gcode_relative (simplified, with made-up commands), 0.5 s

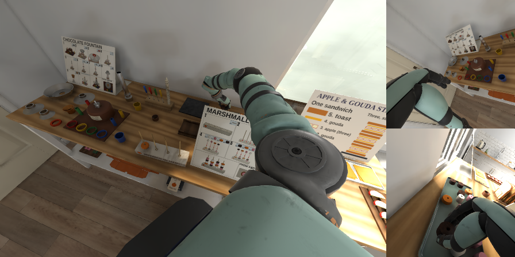R 454 -622 66, 13 -27 -95, -90 -43 0, 21, tips 13 22 104, 17 55 105, 4 56 105. L 414 145 519, 0 0 -100, -100 0 0, 81, tips 13 10 103, 18 -89 104, 3 -90 105. Base. Head -39 47. Camera 108 -52 607, 46 -43 -78, -62 -78 6

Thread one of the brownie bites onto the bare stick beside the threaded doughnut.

T1 G91 G1 X61.6 Y99.7 Z11.5 A-0.3 B0.1 C11.1 S6.1
T2 G91 G1 X0.2 Y0.4 Z-0.1
